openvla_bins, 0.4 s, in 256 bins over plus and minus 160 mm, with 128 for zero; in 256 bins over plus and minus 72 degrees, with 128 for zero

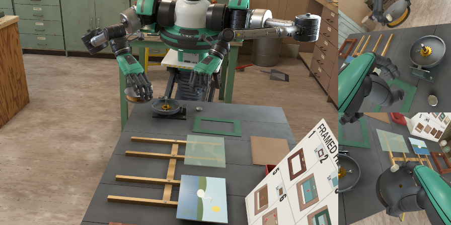R -121 -78 1281, -5 88 47, 66 38 -65, 92, tips 9 19 127, 21 126 111, 3 126 114, -13 123 111, -29 118 91. L 115 -87 1341, -4 89 45, 74 -27 61, 26, tips 15 -26 124, 24 -68 125, 6 -67 125, -10 -40 66, -21 -39 59. Base. Camera 644, 3 -89 -45

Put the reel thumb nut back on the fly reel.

173 114 173 129 88 108 205 128 128 128 128 128 128 128 128 128 128 128 128 128 128 128 174 132 125 129 124 125 70 128 128 128 128 128 128 128 128 128 128 128 128 128 128 128 128 128 128
